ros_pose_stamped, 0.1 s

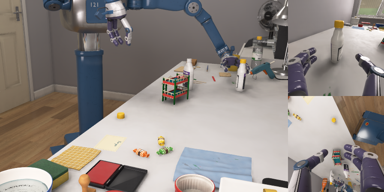R 669 -66 287, 2 25 -97, -96 -28 -9, 40, tips 0 -29 145, 12 28 146, -12 28 146. L 510 635 90, 92 -31 -26, -32 -95 0, 101, tips 0 60 146, 12 -58 147, -12 -58 146. Camera 1765 -480 444, -87 40 -30, 41 91 2
right_pose: {position: {x: 0.6690, y: -0.0664, z: 0.2871}, orientation: {x: -0.798, y: 0.590, z: 0.069, w: 0.108}}
right_gripper: {position: 0.0402}
right_thumb: {thumb_x: 0.0000, thumb_y: -0.0292, thumb_z: 0.1453}
right_index: {index_x: 0.0115, index_y: 0.0282, index_z: 0.1463}
right_middle: {middle_x: -0.0115, middle_y: 0.0280, middle_z: 0.1465}
left_pose: {position: {x: 0.5097, y: 0.6351, z: 0.0902}, orientation: {x: 0.783, y: -0.128, z: 0.601, w: 0.098}}
left_gripper: {position: 0.1007}
left_thumb: {thumb_x: 0.0000, thumb_y: 0.0597, thumb_z: 0.1455}
left_index: {index_x: 0.0115, index_y: -0.0580, index_z: 0.1467}
left_middle: {middle_x: -0.0115, middle_y: -0.0582, middle_z: 0.1465}

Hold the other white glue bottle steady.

right_pose: {position: {x: 0.6693, y: -0.0663, z: 0.2870}, orientation: {x: -0.798, y: 0.589, z: 0.069, w: 0.108}}
right_gripper: {position: 0.0404}
right_thumb: {thumb_x: 0.0000, thumb_y: -0.0293, thumb_z: 0.1453}
right_index: {index_x: 0.0115, index_y: 0.0279, index_z: 0.1462}
right_middle: {middle_x: -0.0115, middle_y: 0.0287, middle_z: 0.1464}
left_pose: {position: {x: 0.5097, y: 0.6352, z: 0.0900}, orientation: {x: 0.783, y: -0.128, z: 0.601, w: 0.098}}
left_gripper: {position: 0.1003}
left_thumb: {thumb_x: 0.0000, thumb_y: 0.0598, thumb_z: 0.1455}
left_index: {index_x: 0.0115, index_y: -0.0576, index_z: 0.1466}
left_middle: {middle_x: -0.0115, middle_y: -0.0589, middle_z: 0.1470}
